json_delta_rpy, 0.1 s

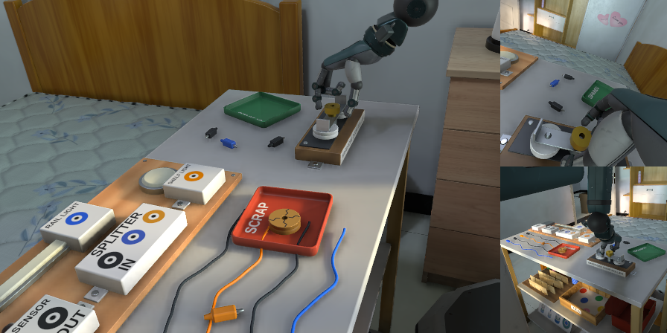R 504 51 74, 15 34 -93, 91 -41 0, 34, tips 15 12 125, 15 79 125, 6 44 74. Camera 392 923 447, 28 -82 -50, -96 -28 -8

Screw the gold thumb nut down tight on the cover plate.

{"arm": {"grip": 0.32}}
